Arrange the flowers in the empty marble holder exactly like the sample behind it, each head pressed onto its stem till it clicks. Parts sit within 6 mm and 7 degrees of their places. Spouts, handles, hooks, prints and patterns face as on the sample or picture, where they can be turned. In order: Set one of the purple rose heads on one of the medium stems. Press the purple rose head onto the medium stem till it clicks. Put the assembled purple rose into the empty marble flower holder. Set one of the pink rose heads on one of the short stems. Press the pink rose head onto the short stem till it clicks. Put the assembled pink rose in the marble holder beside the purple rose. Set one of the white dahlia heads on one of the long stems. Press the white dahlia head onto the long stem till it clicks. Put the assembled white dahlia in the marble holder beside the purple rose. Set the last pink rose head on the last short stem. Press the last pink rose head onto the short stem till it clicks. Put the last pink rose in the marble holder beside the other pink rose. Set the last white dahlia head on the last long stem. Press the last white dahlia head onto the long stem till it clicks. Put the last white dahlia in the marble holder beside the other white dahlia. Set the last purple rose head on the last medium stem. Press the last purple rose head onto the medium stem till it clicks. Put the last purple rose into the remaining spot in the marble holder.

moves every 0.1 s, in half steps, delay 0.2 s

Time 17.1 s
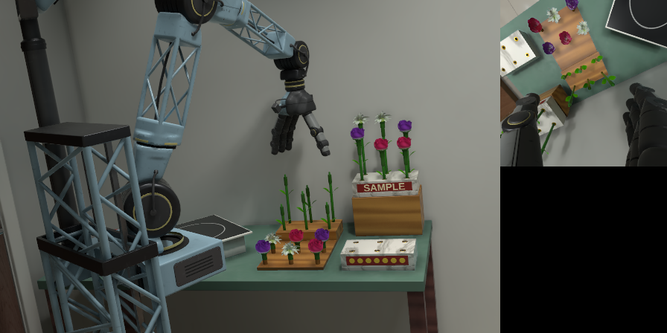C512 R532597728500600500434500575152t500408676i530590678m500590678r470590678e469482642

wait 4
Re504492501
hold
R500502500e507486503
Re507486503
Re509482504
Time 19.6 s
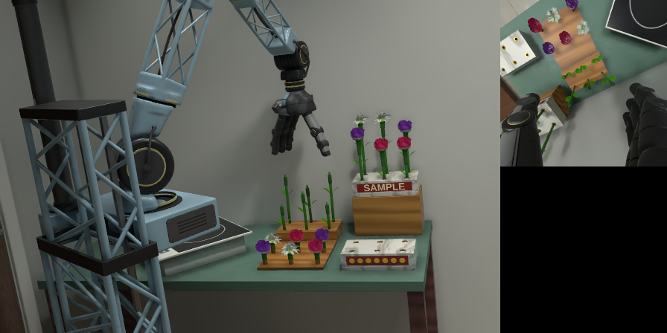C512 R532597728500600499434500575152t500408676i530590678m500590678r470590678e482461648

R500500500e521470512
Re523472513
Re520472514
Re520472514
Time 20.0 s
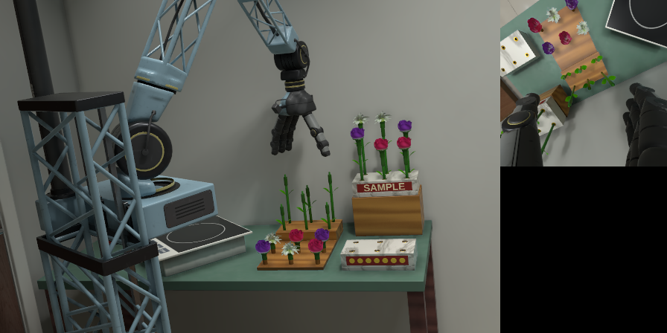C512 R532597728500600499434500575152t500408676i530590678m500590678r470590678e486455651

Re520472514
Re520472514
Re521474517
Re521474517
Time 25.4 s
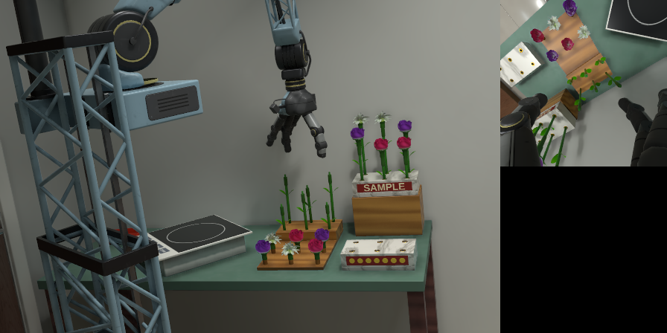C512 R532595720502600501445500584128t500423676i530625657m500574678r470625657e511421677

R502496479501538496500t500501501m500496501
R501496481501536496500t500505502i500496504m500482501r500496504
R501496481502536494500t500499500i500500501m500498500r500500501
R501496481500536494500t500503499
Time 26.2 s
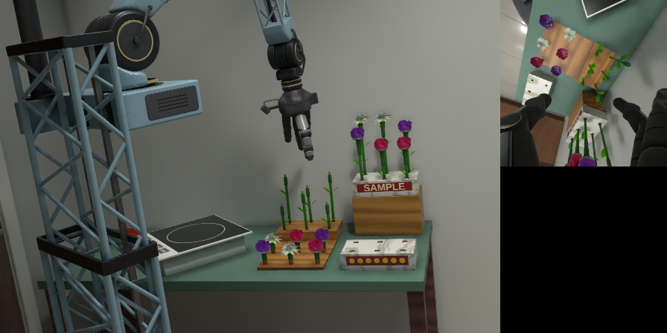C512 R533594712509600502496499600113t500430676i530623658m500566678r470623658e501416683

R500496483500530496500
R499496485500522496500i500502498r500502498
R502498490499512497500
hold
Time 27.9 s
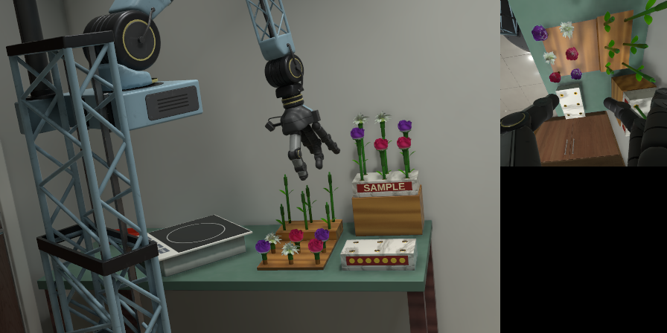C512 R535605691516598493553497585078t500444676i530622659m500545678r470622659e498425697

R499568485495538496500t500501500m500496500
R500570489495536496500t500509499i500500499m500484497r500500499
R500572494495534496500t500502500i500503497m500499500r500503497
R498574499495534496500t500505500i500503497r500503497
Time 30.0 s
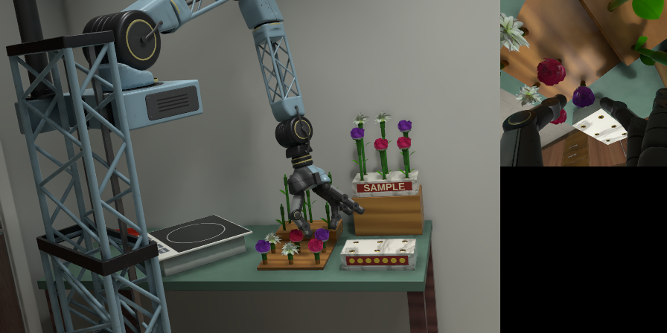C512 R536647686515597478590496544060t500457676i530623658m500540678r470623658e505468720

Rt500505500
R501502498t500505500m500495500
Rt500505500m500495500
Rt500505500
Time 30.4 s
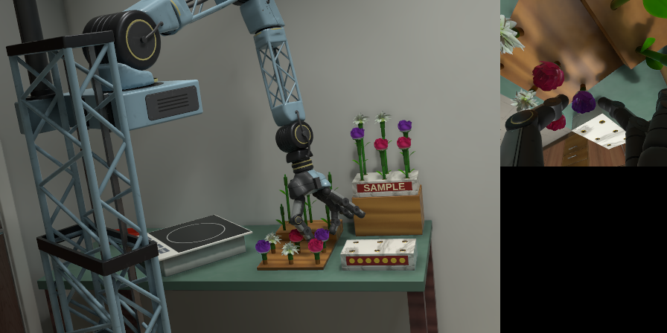C512 R536649686515597479590496544051t500461676i530625657m500536678r470625657e505471721

Rt500506500m500496500
Rt500502499i500499500m500498499r500499500
Rt500503499i500495504m500494499r500495504
Ri500493506r500493506
Rt500504499i500493506m500493499r500493506
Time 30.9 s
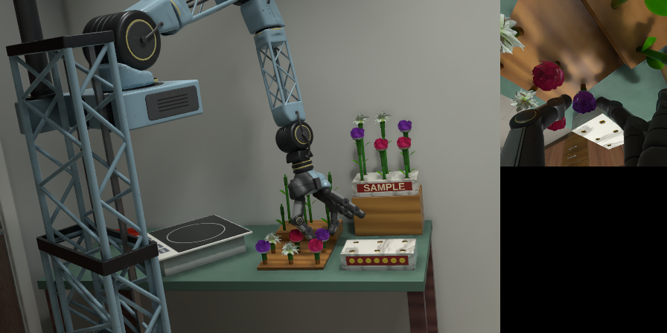C512 R536650686515597479590496544043t500466676i530624657m500533678r470624657e506471720

Ri500492506r500492506
Ri500492506r500492506
Ri500492505r500492505
R500498500t500504499i500492505r500492505
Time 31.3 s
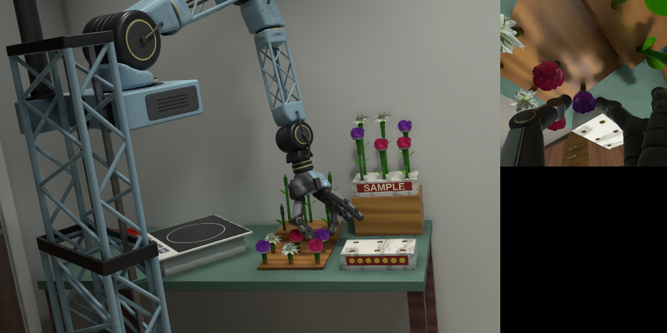C512 R536650686515597479590496544041t500466676i530617664m500531678r470617664e506471720

R500490500
R500476500
R499452502
R499428502
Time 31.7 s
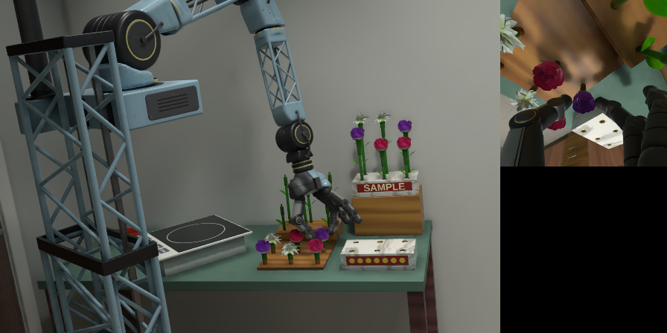C512 R536649686515597479590496544040t500467676i530607669m500530678r470607669e505470720

R493410506
R489400513
R477404525
R467414536
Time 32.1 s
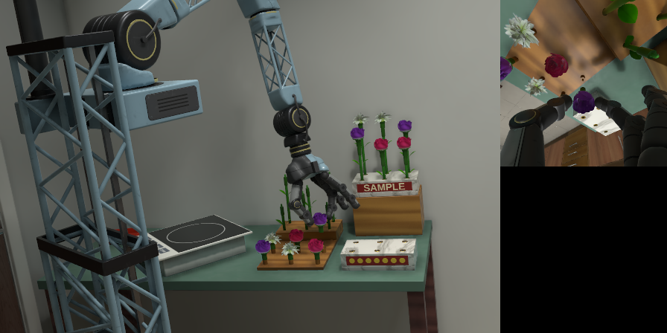C512 R536635686515597479590495544039t500467676i530607670m500530678r470606670e501457718

R456434552
R454452568
R465462583
R485462593
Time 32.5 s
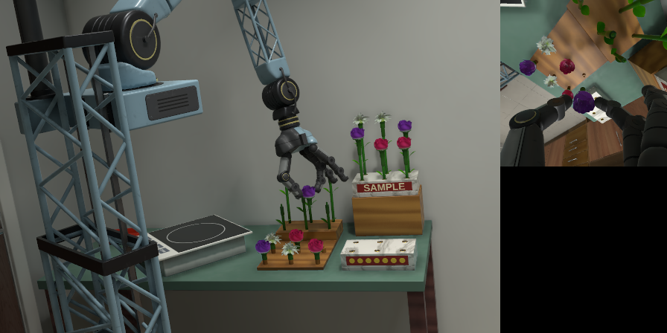C512 R529617694515597479590495544039t500467675i530607670m500530678r470606670e487440718

R504468589
R514480579
R516500558
R511516537
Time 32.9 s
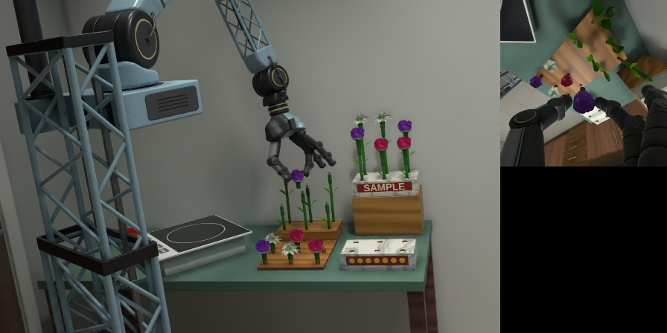C512 R525609712515597479590496544039t500468675i530606670m500530678r470606670e472436723

R505522515500498500500
R501518503t500504500i500499501m500495499r500499501
hold
R500502500
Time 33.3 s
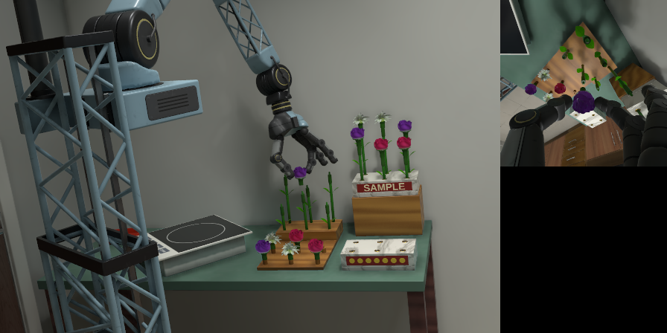C512 R527611721515597478590496544039t500468675i530606670m500530678r470606670e470440726

hold
hold
hold
R499506504500502500500
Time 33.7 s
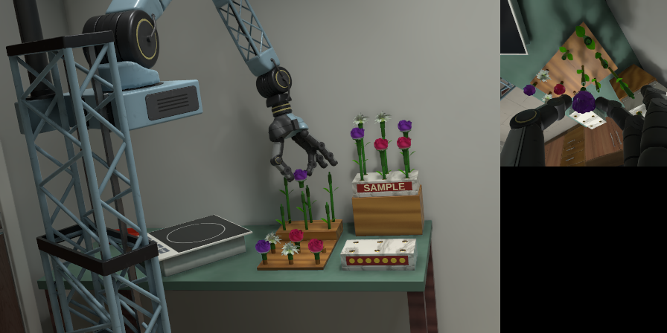C512 R527613721515597479589496545041t500467676i530606671m500531678r470606671e470441727

R499512508
R500512506
R502510501
R502508494502500501500
R502508494
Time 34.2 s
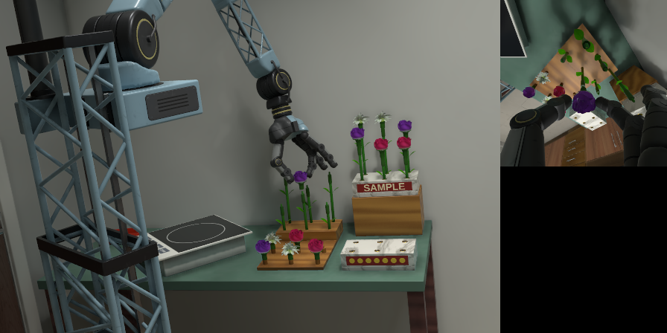C512 R527614722515597478590496544042t500466676i530606671m500532678r470606671e470442728

R501506496
R501506498
R501506498
R500506500
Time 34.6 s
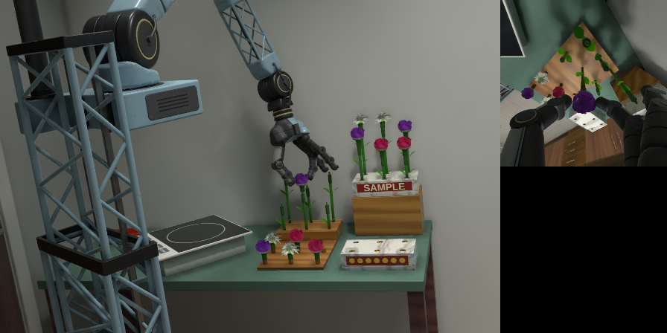C512 R528616721514597479590496544042t500466676i530606671m500532678r470606671e472443728

hold
R499502502
hold
hold
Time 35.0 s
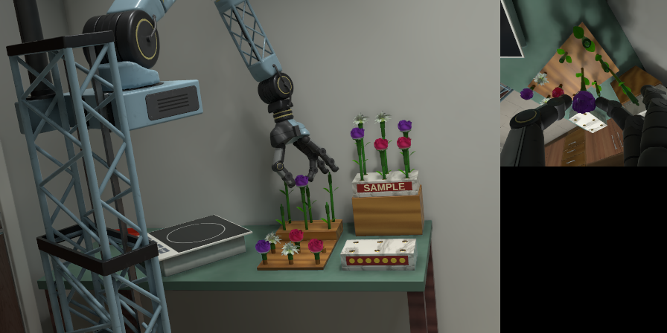C512 R528617721514597479590496544042t500466676i530606671m500532678r470606671e473444728

hold
Rt500502499m500496499
Rt500499500m500499500
Rm500501500
hold
Rt500499500m500501500
Rm500501500
Rt500495500m500505500
Rm500504500
Ri500505497m500503500r500505497
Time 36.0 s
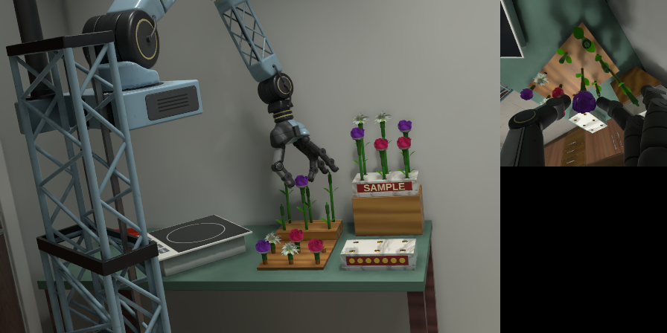C512 R528617721514597479590496544046t500464676i530606671m500534679r470606671e473444728

Rt500499500i500512492r500512492
Ri500515490r500515490
Ri500513490m500499500r500513490
R500496500i500508493r500508493
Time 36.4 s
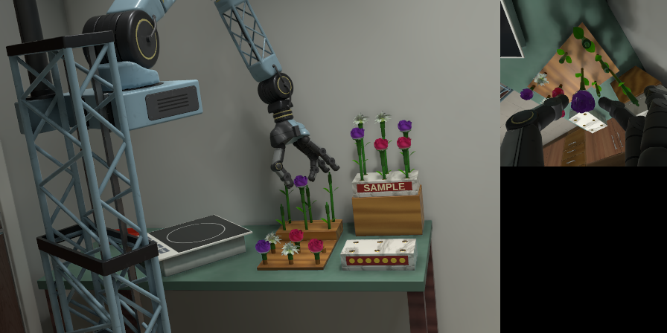C512 R528617721514597479590496544053t500461676i530613667m500537679r470613667e473444728

R500486500i500505496r500505496
R500476500t500505499i500503497m500496499r500503497
R502468501t500508499i500502498m500493499r500502498
R502470501t500511500m500490500
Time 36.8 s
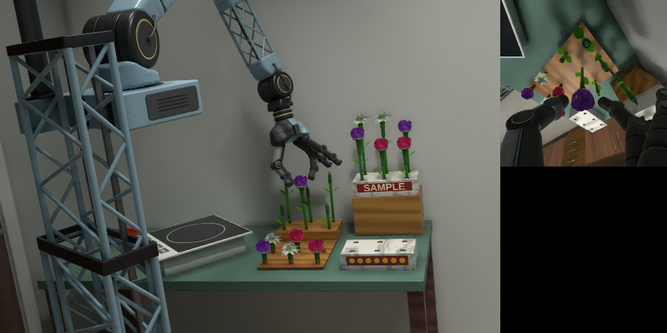C512 R528616721514597479590496544052t500461676i530624658m500536679r470624658e472443728

R502476501t500512500m500488500
R502486501t500512500m500489500
R501494498501500498500t500512500m500488500
Rt500505500m500496500
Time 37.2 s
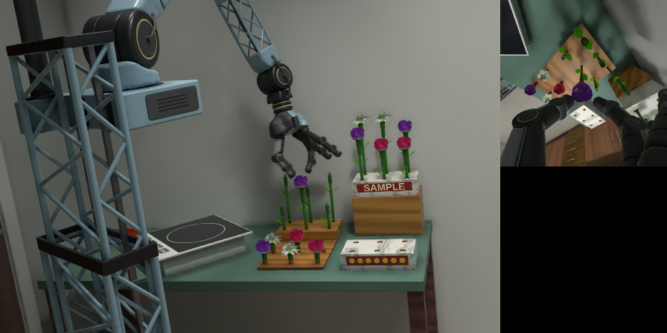C512 R528610721514597480590496544030t500472676i530624657m500526678r470624657e471439725

R498500499501500498500t500505498i500498502m500492497r500498502
R500500500t500501500i500501500m500499500r500501500
Rt500504500m500496500
hold
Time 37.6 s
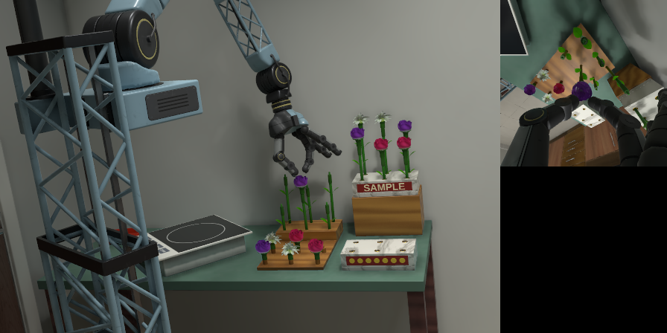C512 R528610721516597480590495544013t500480675i530624657m500516677r470624657e470438725

Rt500501500i500499500m500498500
Rt500508497i500495504m500487495r500496504
Rt500502500i500499500m500499500r500499500
Rt500505498i500499502m500493497r500498502
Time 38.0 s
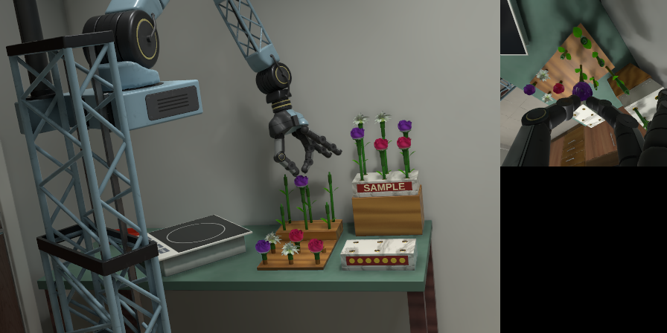C512 R528610721516597480590495544008t500483676i530624657m500514678r470625656e470438725

Rt500498502i500503498m500505503r500502498
Ri500502499
Rt500498501
R501502498r500502498
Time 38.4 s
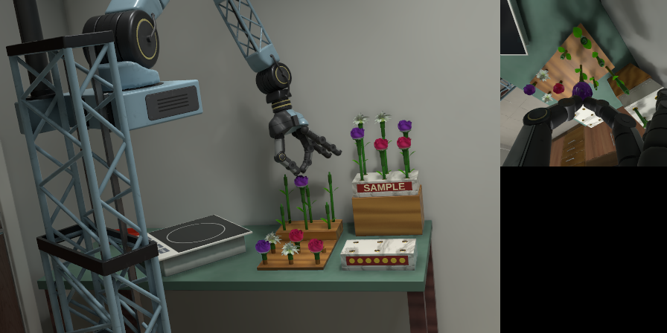C512 R528610721516597480590495544001t500486675i530624657m500510677r470624657e470438725

R501506498
R501508496
R501508498
R500508500
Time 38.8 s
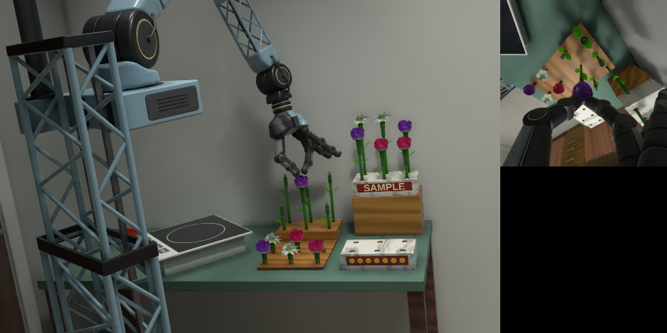C512 R528610721516597480590495544005t500484676i530625657m500513678r470622659e470438726

R500510500m500501500
R500512500
R501514498t500500501
R501518498
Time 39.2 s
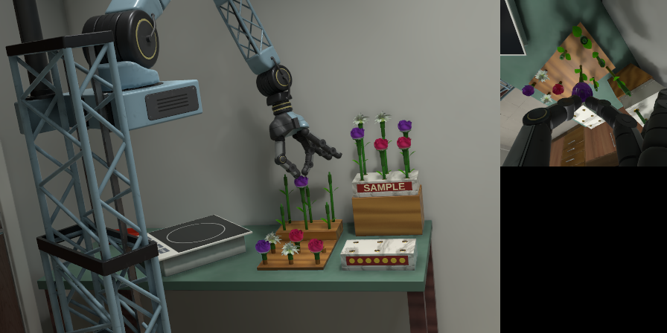C512 R528611721516597480590494544005t500485675i530625657m500513678r470623659e471439726

R498522499t500501500m500498500r500502498
R498524499t500503499i500497502m500493498r500499500
R499528497i500495504r500497502
R501528498498500499500i500495505r500497502
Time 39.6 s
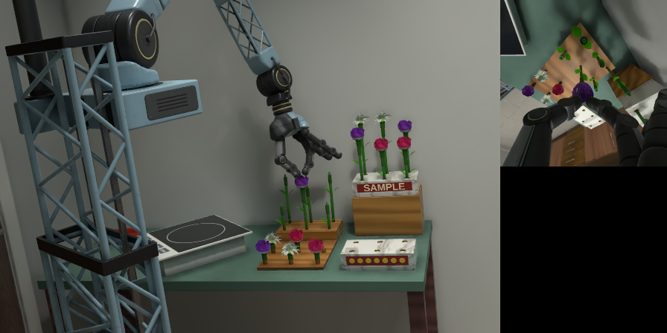C512 R528612721516597480590494544006t500485675i530625657m500514677r470622659e471440726

Ri500492506
hold
Ri500496503
hold
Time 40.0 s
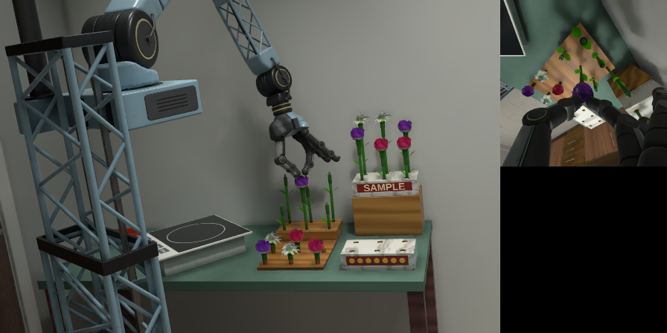C512 R528612721516597480590494544006t500485674i530617663m500515677r470614666e470440727

R500528496r500506495
hold
R500526496
R501520498
R501514498t500501500i500501499m500495499
R501508498t500490501i500504497m500506501r500509492
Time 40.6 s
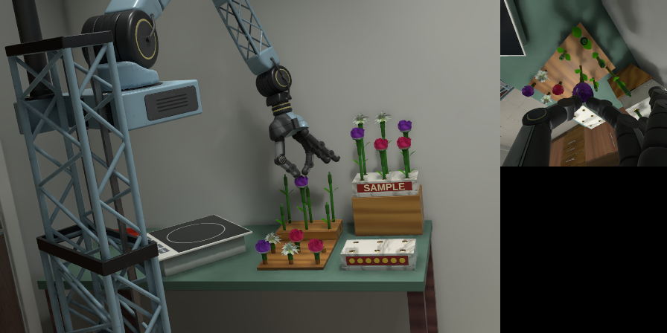C512 R528612721516597480590494544006t500485674i530615665m500514677r470614666e470440726

R501500496t500480502i500508494m500521502r500508493
R501492498t500476502i500509493m500527502r500507495
R500488500500508500500t500478501m500526501r500505496
R498490499500520500500m500513500r500505496
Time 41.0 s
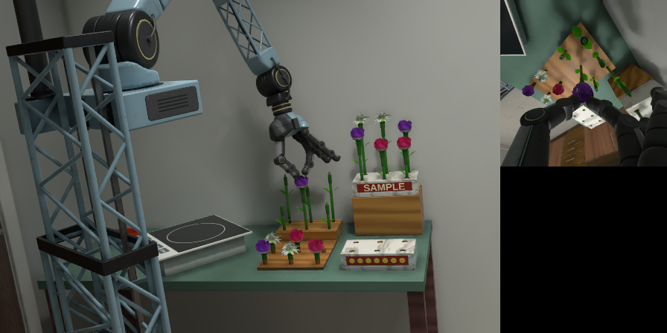C512 R528612721516597480590494544016t500479675i530619662m500518677r470616664e470440726

R500496500500532500500m500504499r500505495
R499500502500536500500m500499500e491512512
R502498501499536502500m500499500r500503497
R502498501499536502500r500505496
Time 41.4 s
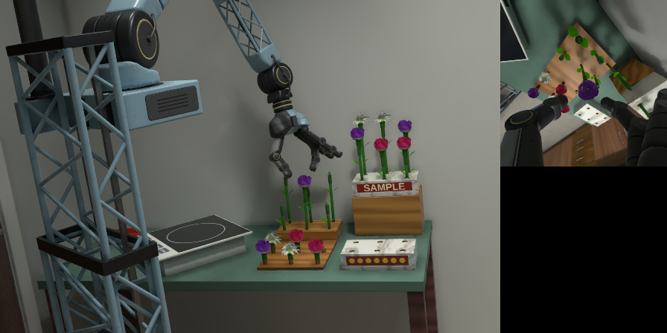C512 R528610721513597478595494532060t500458676i530624657m500542678r470622659e469439726

R503500499499536502500
R503502499500534500500r500504496
R501502498500534500500r500501499
R500500500500536500500
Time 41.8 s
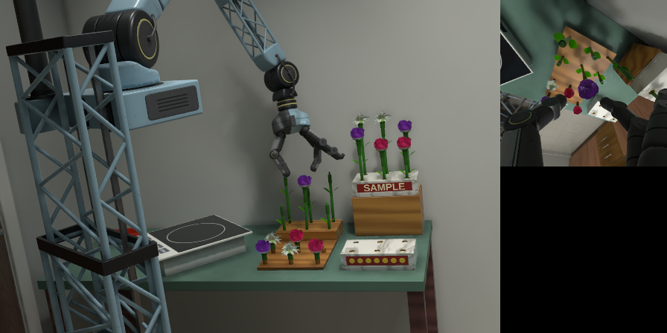C512 R528609721506597475600495506060t500457676i530624657m500541678r470624658e469442728

R503500499499536502500
R503500499499536502500
R503502499499536502500
R503500499500534500500
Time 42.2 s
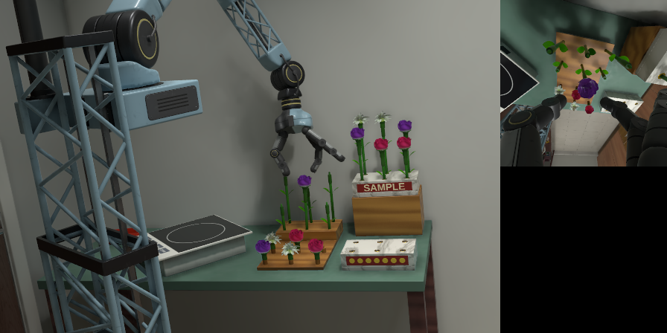C512 R528609721499597474598495480060t500457676i530624657m500541678r470625657e470444729

R501500498500528500500
R501500498
R501500498500504500500
hold
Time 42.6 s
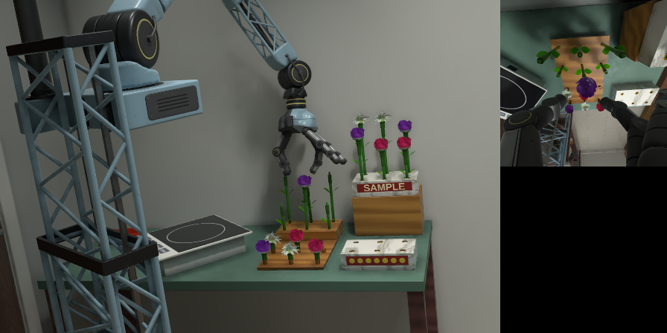C512 R528610721493597475590496457060t500457676i530625657m500541678r470625657e472446729

R500500500
R504502501
R509502504
R510506506502500501500
R510514506
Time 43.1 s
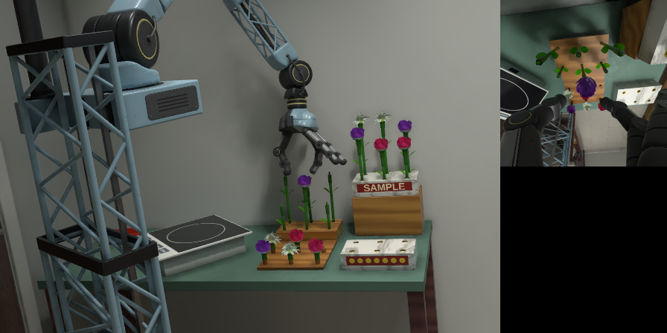C512 R529610721492597475589496455060t500457676i530625657m500541678r470625657e472446729

R507520503
R502526501
R498528499
R498526499
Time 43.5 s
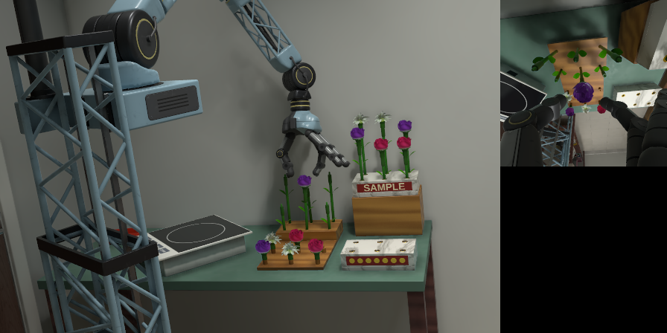C512 R531612722492597476589496455060t500457676i530625657m500541678r470625657e474448730

R500518500t500504499m500497500
R500512500t500506499m500495500
Rm500495500
R500502500t500505500m500495500
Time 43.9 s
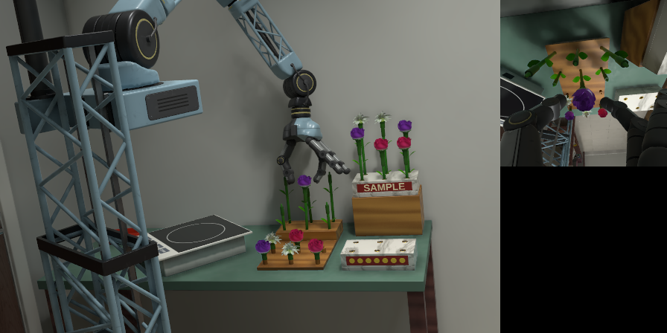C512 R531617722492597476589496455060t500457676i530625657m500540678r470625657e476452731

Rt500505500m500495500
Rm500495500
Rt500505500m500495500
Rt500504500m500495500
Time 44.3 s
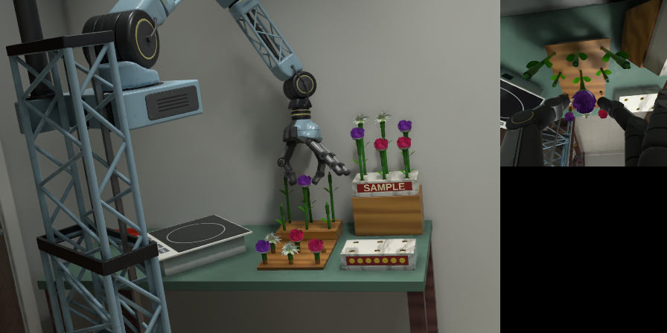C512 R531618722492597476589496455048t500463676i530625657m500535678r470625657e476453731

Rt500504500m500495500
Rt500504500m500495500
Rt500501500m500497499r500499501
Rt500504499i500497503m500493498r500495504
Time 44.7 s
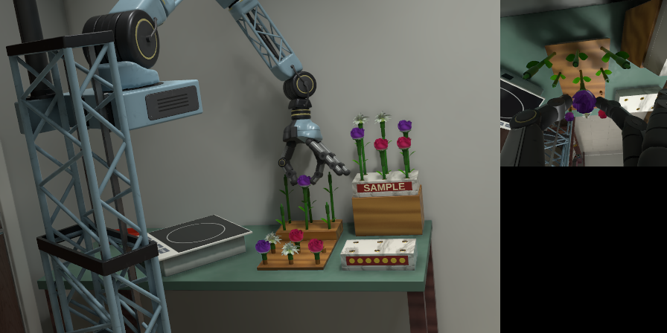C512 R531618722492597476589496455038t500468676i530625657m500529679r470625657e476453731

Ri500493506r500493506
Rt500506499i500491508m500492498r500493506
Ri500492507r500492506
R496498499501500498500i500493505r500492506e488498504
R485496494504500491500t500505499i500495504r500492506
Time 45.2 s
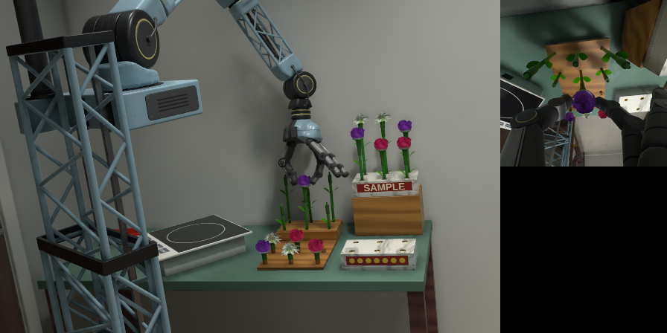C512 R531618722492597476589496455036t500469676i530618663m500528678r470618662e476453731

R480490492505500487500i500496502r500492505
R486480492i500495503r500493504
R499464497
R505444498i500494503r500495503
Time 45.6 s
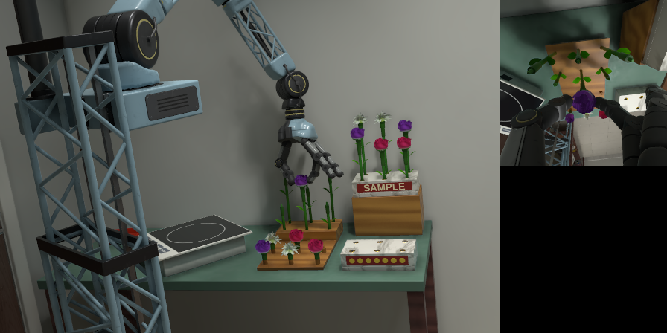C512 R528617721498598478589492455036t500469676i530611668m500528678r470608670e473450731

R511432487i500494503r500495503
R529432470
R550446453i500495502
R569462439
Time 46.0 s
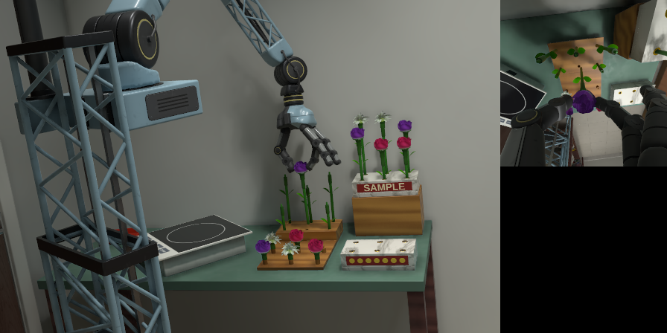C512 R529605719498598479589492455036t500469676i530604672m500528678r470602673e469442728

R577476429
R578486427
R578492425
R578494425
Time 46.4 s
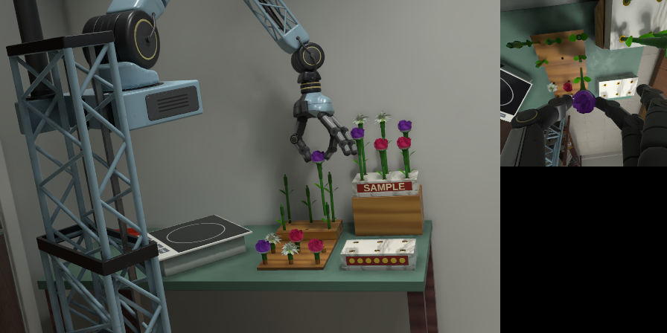C512 R543598706498598479589492455036t500469676i530600673m500528678r470601674e477436720

R578494425e559510469
R578496425
R578496427499502497500
R580496428
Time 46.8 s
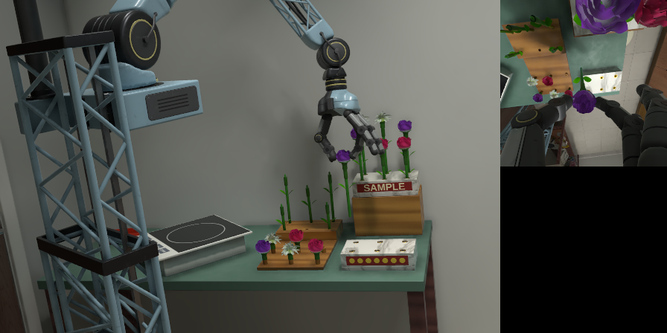C512 R560596691497598478589492455036t500469676i530599673m500528678r470601674e491436713

R578498425
R578502425500500500500
R573512430
R565524437
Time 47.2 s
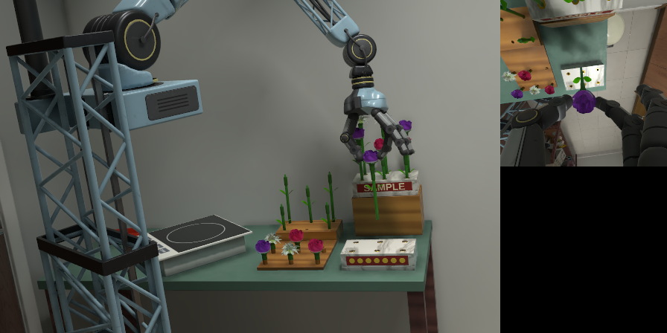C512 R576596675498598478589492454036t500469676i530599673m500528678r470601674e504439705

R549534452
R530538473
R513536488
R503526497
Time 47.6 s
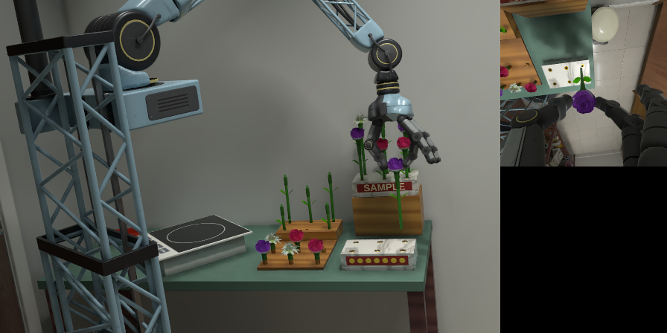C512 R589601663497597478589492454036t500469676i530599673m500528678r470601674e516446697

R500514500
hold
hold
hold
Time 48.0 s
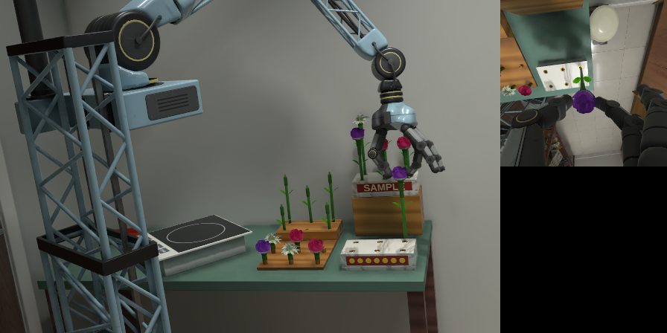C512 R590606663498597478589492454036t500469676i530599673m500528678r470601674e519450696

R497502497503500499500
R496504494504500500500
R497506492504500501500
R500510496
R500516500
